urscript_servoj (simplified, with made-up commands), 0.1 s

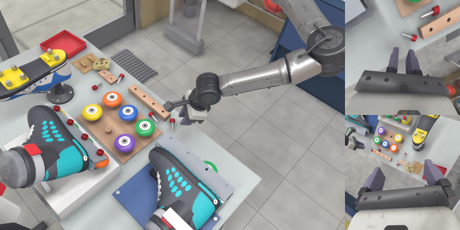R joints 68 50 -38 126 -104 88 33, 485 -193 392, 54 43 -72, 56 -82 -7, 94. L joints 91 59 -118 107 -93 47 11, 492 291 69, 14 -27 -95, -60 -79 14, 20. Torso joints 380. Camera 988 645 865, -47 -39 -79, -69 72 6
right: servoj([1.1950, 0.8654, -0.6662, 2.2055, -1.8069, 1.5424, 0.5819])
right: rq_move(0)
left: servoj([1.5833, 1.0294, -2.0562, 1.8693, -1.6208, 0.8149, 0.1872])
left: rq_move(200)
set_torso([0.380])

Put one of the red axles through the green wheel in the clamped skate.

right: servoj([1.1928, 0.8658, -0.6663, 2.2080, -1.8077, 1.5410, 0.5835])
left: servoj([1.5743, 0.9694, -2.0567, 1.8520, -1.5191, 0.8247, 0.0687])
